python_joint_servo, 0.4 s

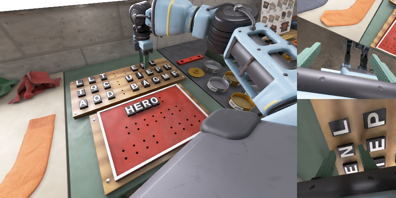R joints 137 38 -105 59 -79 88 -59, 661 -363 842, 0 -1 -100, -98 20 0, 50. L joints 169 43 -83 103 -47 115 -108, 378 210 1134, 0 0 -100, 0 -100 0, 110. Torso joints 273. Base. Head -38 48. Camera 216 -48 1171, 53 -41 -74, -61 -79 0
right.servo_j([2.389, 0.668, -1.839, 1.031, -1.371, 1.536, -1.032])
right.gripper.move(0.050)
left.servo_j([2.953, 0.758, -1.456, 1.800, -0.820, 2.009, -1.889])
left.gripper.move(0.110)
torso.move(0.273)
base.move(0.000, 0.000, 0.000)
head.move(-0.662, 0.838)

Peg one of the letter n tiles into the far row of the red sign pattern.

right.servo_j([2.387, 0.666, -1.871, 1.035, -1.355, 1.507, -1.032])
right.gripper.move(0.010)
